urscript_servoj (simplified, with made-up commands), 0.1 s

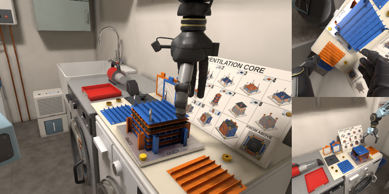R joints 48 19 19 117 -9 45 -42, 539 -288 213, 2 -1 -100, 94 33 1, 122, tips 0 -74 176, 30 72 178, 0 72 178, -30 72 178. Torso joints 528. Base. Camera 92 -519 402, 71 60 -36, 65 -76 3
servoj([0.8294, 0.3232, 0.3375, 2.0358, -0.1539, 0.7817, -0.7381])
rq_move(50)
set_thumb([0.000, -0.074, 0.176])
set_index([0.030, 0.072, 0.178])
set_middle([0.000, 0.072, 0.178])
set_ring([-0.030, 0.072, 0.178])
set_torso([0.528])
set_base([0.000, 0.000, 0.0000])

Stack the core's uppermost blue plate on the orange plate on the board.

servoj([0.7077, 0.3005, 0.2951, 2.0445, -0.1220, 0.8012, -0.3945])
set_thumb([0.000, -0.075, 0.176])
set_index([0.030, 0.071, 0.178])
set_middle([0.000, 0.071, 0.178])
set_ring([-0.030, 0.072, 0.179])
set_base([0.000, 0.000, 0.0003])
